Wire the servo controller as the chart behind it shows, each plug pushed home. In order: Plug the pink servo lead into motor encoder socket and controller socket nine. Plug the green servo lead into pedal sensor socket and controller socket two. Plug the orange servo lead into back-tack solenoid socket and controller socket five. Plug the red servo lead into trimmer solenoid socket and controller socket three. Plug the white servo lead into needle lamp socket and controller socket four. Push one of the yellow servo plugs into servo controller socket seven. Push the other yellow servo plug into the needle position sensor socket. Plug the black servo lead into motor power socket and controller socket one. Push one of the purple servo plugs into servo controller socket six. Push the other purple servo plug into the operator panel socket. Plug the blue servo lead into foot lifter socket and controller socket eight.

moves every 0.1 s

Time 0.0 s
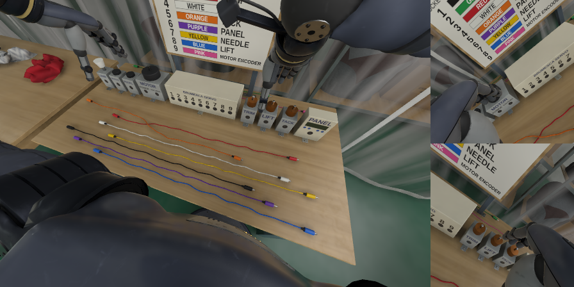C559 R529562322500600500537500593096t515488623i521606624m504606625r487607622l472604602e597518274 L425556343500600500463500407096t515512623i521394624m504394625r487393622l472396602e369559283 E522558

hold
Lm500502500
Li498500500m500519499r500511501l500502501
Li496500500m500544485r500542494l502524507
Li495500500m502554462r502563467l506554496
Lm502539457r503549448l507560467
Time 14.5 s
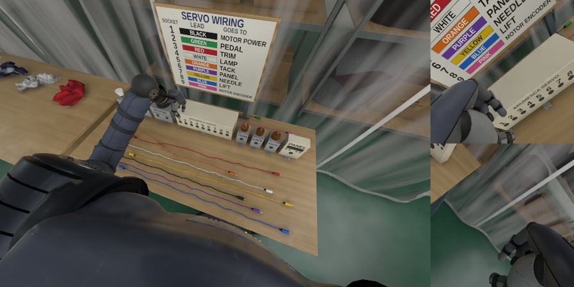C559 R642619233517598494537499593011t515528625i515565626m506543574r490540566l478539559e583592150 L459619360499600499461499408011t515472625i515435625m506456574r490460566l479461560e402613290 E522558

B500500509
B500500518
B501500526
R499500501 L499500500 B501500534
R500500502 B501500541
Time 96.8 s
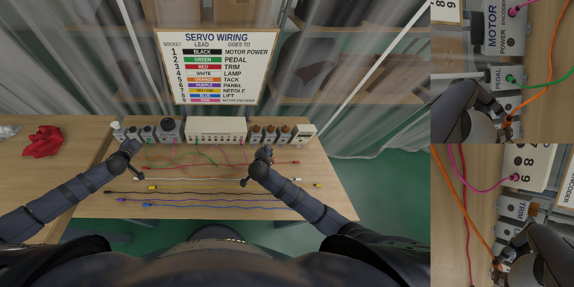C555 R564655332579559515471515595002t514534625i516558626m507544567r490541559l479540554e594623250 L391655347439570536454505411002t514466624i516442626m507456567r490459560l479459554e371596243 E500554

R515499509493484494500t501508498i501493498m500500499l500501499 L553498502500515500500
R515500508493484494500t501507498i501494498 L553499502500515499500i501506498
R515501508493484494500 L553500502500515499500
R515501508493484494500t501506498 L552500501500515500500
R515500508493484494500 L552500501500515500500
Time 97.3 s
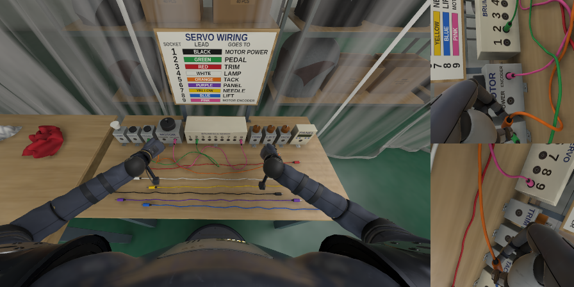C555 R573655338579552533446533577002t514534624i516559626m507544566r490541559l478541553e606613251 L424655348453570553429505430002t513467625i516442626m507456567r490459559l479459554e376602248 E500554

R516500508493484494500 L552500502500515500500e511509517
R516500508493484495500i500494498 L553500502500515499500
R516501508493484495500 L552500502500515499500
R516500508493484494500t501507498i501493498 L552500501500514500500
R516500508493484494500t500506498i501494498 L552500502500514500500t502492498
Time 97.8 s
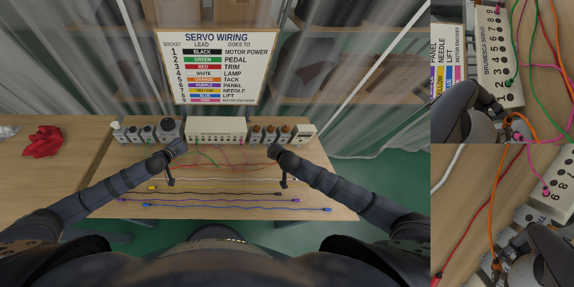C555 R581655343572549549430549552002t514534624i516559626m507544566r490541559l478541553e617602253 L453655350469570564412505452002t513467625i516442626m507456567r490459559l479459554e384608258 E500554

R517500509493485494500t500506499 L552500502500515499500t502493498
R516501509493485494500i501493498 L552500502500515499500
R515503510493484494500i501494499 L551501503499515500500t502492498i501507498
R515507512493484495500t501507498i501493498 L551504505500515500500t501493498i500506498m500500499r500499499
R514513515493484495500t501508497i501492497m500500499r500501499 L548512509500516500500t502492498i501507498l500500499
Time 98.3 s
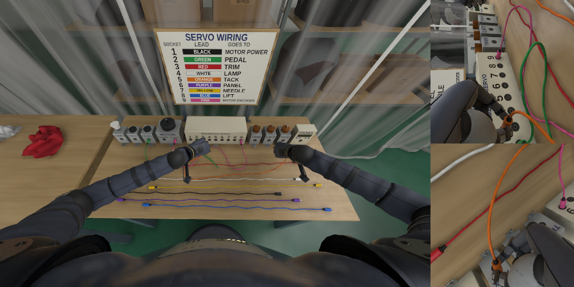C555 R590657349561549563426563523002t513534624i516558626m507544566r490542559l478541553e622592255 L483656352488570570402505479002t513466625i516442626m507456566r490458559l479459553e396612271 E500554

R511519517493484494500t501509497i501491496m500501498r500501498l500500499 L544519512500517500500t502491497i501508497m500499498
R509521517494486494500t501510497i501490497r500501498l500500498 L536521515499516499500t502489497i502509497r500499498l500499498
R507519517495488496500t502512497i502489497m500501498r500501498 L528521516499513499500t502488496i502510496m500499498
R504512517497492498500i502488496l500501499 L515513517500508499500t502487496i502511496
R502504515498497499500t502510497i502489496 L506505516r500500499
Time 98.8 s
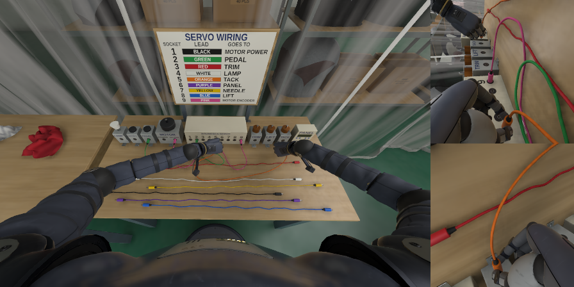C555 R593666359550550570428569502002t513535624i516558626m507545563r490543556l478542551e620592263 L498665360504570571400505501002t514465624i517442625m507455564r490457557l478458551e407608287 E500554

R500500509t501507498i501493497 L501501509500501500500t502488496m500500499
Rt501505498i501495498m500499501r500499501l501499501 Lt502491498i501508498
Rm500499502r500499502l501499502 L499499500t502495499i500505499m500501501
Rm500499502 Lm500501502r500501501l501501501
Rt501506499m500500502 Lm499501503r500501502l501501502
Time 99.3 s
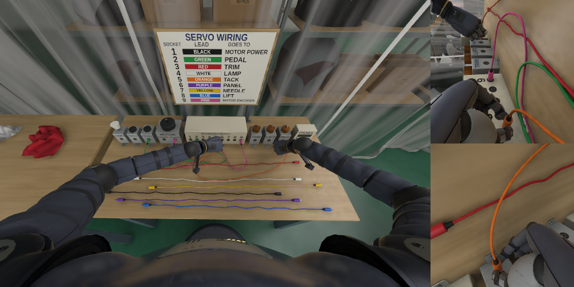C555 R593666361551551570428570501002t513534624i516558625m507544565r490542558l478541553e619592265 L498665362504570571400505501002t514466625i516441626m507456565r490458557l478459552e409606289 E500554

Lt501494498
R500500500501499500500 L499500501500499500500
R500500501502499500500 L499500501500498500500
R500500502 L499500501501498500500
R500500503502500500500 L500500501501498500500
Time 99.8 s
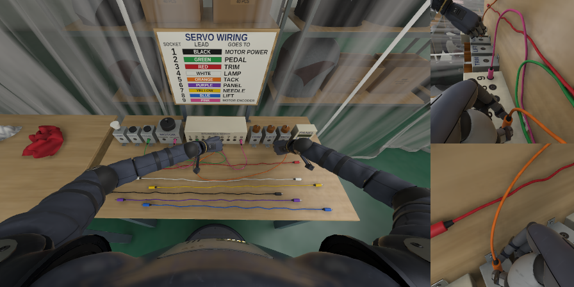C555 R593666361550550571428570502002t513534624i516559625m507544566r490542558l478541553e619592265 L498665363503570571400505499002t514466624i516441626m506456566r490458558l479459553e409607288 E500554

R500500504 L500500503500498500500
R500500504 L500499504500498500500
R500499505 L500499505
R500500505 L500500506
R500500503
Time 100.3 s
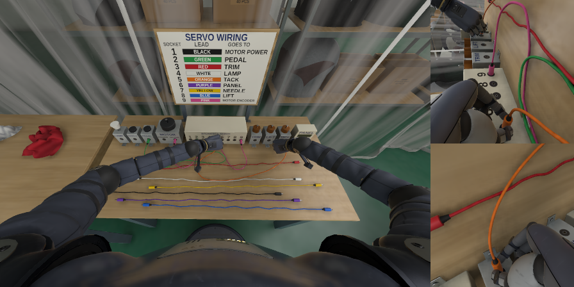C555 R593666364550549571428570503002t514534624i516558625m507544566r490542558l478541553e618593266 L498665365501570571400505497002t514466624i516441626m506456566r490458558l479459553e411608289 E500554

R500500502500499500500r500499501l500499501 L499500502
Rt500507498i501493498 Lt500493498i501508497r500500501
Rt500509498i501492498m500500499r500500499l500500499 Lt500494499i501507498
Rt500512496i501488496 Lt500491498i501509497
R500499501t501519493i503481492 Lt501485495i502515495r500500499
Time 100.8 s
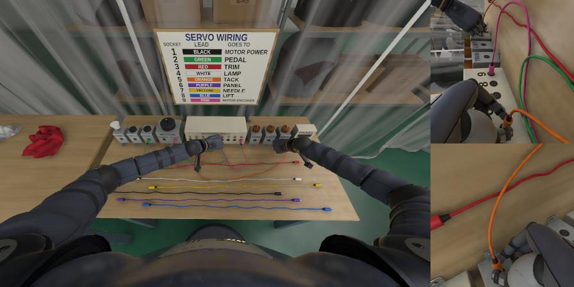C555 R593666364550549572428570502002t514535624i516558625m507544565r490542558l478541553e618593266 L498665365501570571400505497002t514466625i516442626m506456566r490458559l479459553e411608289 E500554

R500499502t502525490i504475489m500500499r500501499l501501499 L499501502t502478491i504521491m500499499l500500499
Rm500500498r500501499 Lt503475490i505524489m500499498r500499498l500499498
Rt502522491i503478490r500501498l500501499 L500501502t503475490i503525488m500499498r500499498
R499500504t503525490i503476489 L501501503i501525488m500500498
R500500506 L499501506r500499499
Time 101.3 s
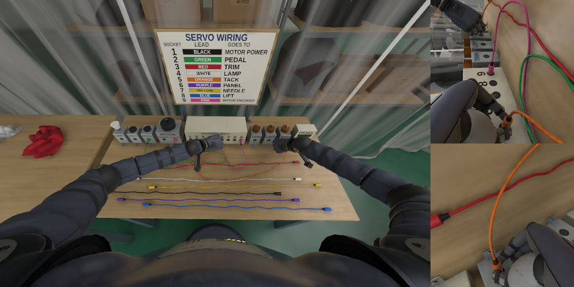C555 R593666364550549572428570502001t513535624i516557625m507544563r490543556l478542551e617593267 L498665366501570571400505497001t513464624i516443625m506455564r490457557l478458551e411607290 E500554

R500500508m499501499 L499501507
R499500509 L498501509
R499500510 L498501511
R499500512 L498501512
R500500513 L497502513
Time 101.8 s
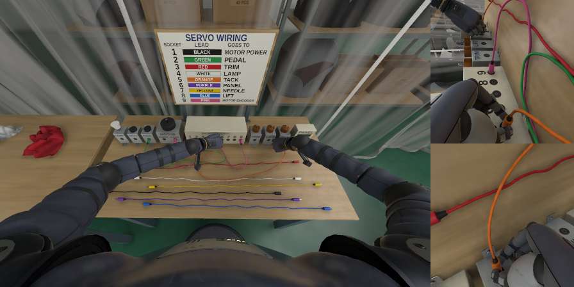C555 R593666367550549571428570502001t516535624i516557625m506545563r490543556l478542551e616593270 L498665368502570571400505497001t514465624i516443625m506455563r490457556l478458551e412606292 E500554

R500500514 L497503514501499500500
L497503514
hold
Rt502525489
hold
hold
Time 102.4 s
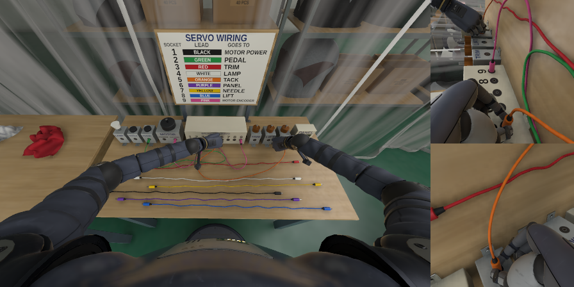C555 R593666368550549571428570502001t516535624i516557625m506545563r490543556l478542551e616594271 L498665369502570572400506497001t515465624i516443625m506455563r490457556l478458551e412606293 E500554

R500500506t500513496i502488496 L498502506t501487496i502513496
R500500501t500500501i500500501 L500500502t499500500i500501500
R497496498501501500500t500498500i500501500 L500496500t500502500i500499500
R494490495501502500500t500498500i500502500 L499490497500499500500t500502500i500498500
R489482490502504502500t500497499i500503499 L499481492500497500500t500503499i499497499
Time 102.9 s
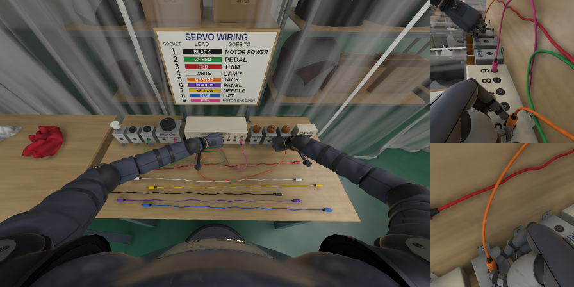C555 R591663364551549571428569504005t516532625i516559625m506545563r490543556l478542551e617593266 L498662366500570572400505495004t514467624i516441626m506455563r490457556l478458551e411607289 E500554

R486476485503506503500t499495500i499507500m500500502r500499502l500499501 L497476487500495500500t500505500i499494500m500500502r500501502l500501501
R490479484504510505500m500499507r500499504l501498505 L491475484500492500500m500501505r500503504l500502504
R496487486506514506500m500499504r500497505l500499503 L483478483500488500500t501503500m500501503r500501503l500501503e486509480
R502494490506515507500t499499500m500499506r500498506l501498503 L474487485500485500500m500501506r500503504l501501505
R505498493506515507500m500501504l501498503 L467496487500483500500m500500505r500502504
